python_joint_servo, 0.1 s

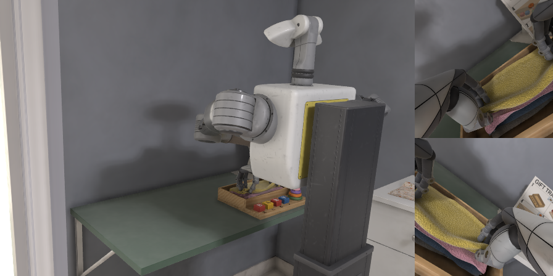R joints 15 89 -67 114 -12 -29 105, 491 -463 71, 12 1 -99, 99 -1 12, 17, tips 16 34 135, 25 67 135, 7 67 135, -12 67 131. L joints 80 -12 -88 68 -147 84 -76, 491 -278 72, 12 0 -99, -99 1 -12, 21, tips 15 -32 134, 25 -69 135, 6 -68 135, -12 -69 132. Torso joints 787. Base. Camera -642 957 669, 74 -64 -22, -65 -76 4
right.servo_j([0.268, 1.545, -1.164, 1.997, -0.214, -0.511, 1.827])
right.gripper.move(0.017)
right.move_thumb(0.016, 0.034, 0.135)
right.move_index(0.025, 0.067, 0.135)
right.move_middle(0.007, 0.067, 0.135)
right.move_ring(-0.012, 0.067, 0.131)
left.servo_j([1.394, -0.207, -1.542, 1.180, -2.565, 1.458, -1.323])
left.gripper.move(0.021)
left.move_thumb(0.015, -0.032, 0.134)
left.move_index(0.025, -0.069, 0.135)
left.move_middle(0.006, -0.068, 0.135)
left.move_ring(-0.012, -0.069, 0.132)
torso.move(0.787)
base.move(0.000, 0.000, 0.000)

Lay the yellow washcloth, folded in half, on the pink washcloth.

right.servo_j([0.289, 1.558, -1.187, 2.013, -0.175, -0.518, 1.801])
right.gripper.move(0.020)
right.move_thumb(0.016, 0.034, 0.134)
right.move_index(0.025, 0.068, 0.135)
right.move_middle(0.007, 0.068, 0.135)
right.move_ring(-0.012, 0.068, 0.131)
left.servo_j([1.395, -0.202, -1.530, 1.180, -2.540, 1.458, -1.342])
left.gripper.move(0.023)
left.move_thumb(0.015, -0.032, 0.133)
left.move_index(0.025, -0.070, 0.135)
left.move_middle(0.006, -0.069, 0.135)
left.move_ring(-0.012, -0.070, 0.132)
